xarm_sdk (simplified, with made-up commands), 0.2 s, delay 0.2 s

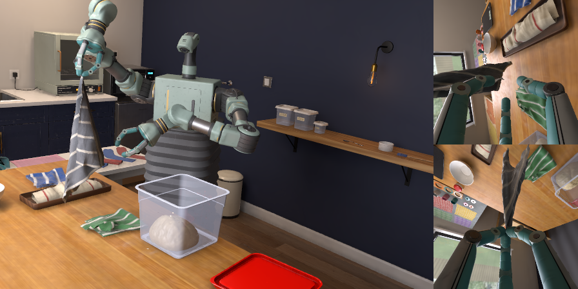R 650 -200 1403, 49 -7 -87, 42 89 16, 0, tips 0 -9 145, 7 5 144, -3 1 142. L 519 -99 1113, 46 -69 -56, -74 5 -67, 45, tips 0 30 147, 26 -15 147, -26 -15 147. Base. Camera 1997 534 1579, -95 -18 -25, -21 97 9
right.set_servo_cartesian([649.8, -200.1, 1402.7, 169.4, 27.8, 150.0])
right.set_gripper_position(0)
right.move_thumb(0.0, -9.1, 145.0)
right.move_index(7.0, 5.1, 144.3)
right.move_middle(-2.8, 1.2, 142.1)
left.set_servo_cartesian([518.5, -98.9, 1112.6, -129.9, -29.7, -124.2])
left.set_gripper_position(267)
left.move_thumb(0.0, 30.3, 146.5)
left.move_index(26.2, -15.0, 146.8)
left.move_middle(-26.4, -15.0, 146.8)
base.move(0.0, 0.0, 0.0)

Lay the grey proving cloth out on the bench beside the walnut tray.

right.set_servo_cartesian([649.8, -200.4, 1402.7, 169.4, 27.8, 150.0])
right.move_thumb(0.0, 2.1, 138.6)
right.move_index(-7.9, -4.1, 134.2)
right.move_middle(7.1, -4.1, 135.6)
left.set_servo_cartesian([540.8, -133.2, 1096.9, -122.7, -27.4, -130.2])
left.set_gripper_position(266)
left.move_thumb(0.0, 29.9, 146.5)
left.move_index(25.5, -14.5, 146.8)
left.move_middle(-25.7, -14.5, 146.7)
base.move(-0.1, -0.1, 0.0)
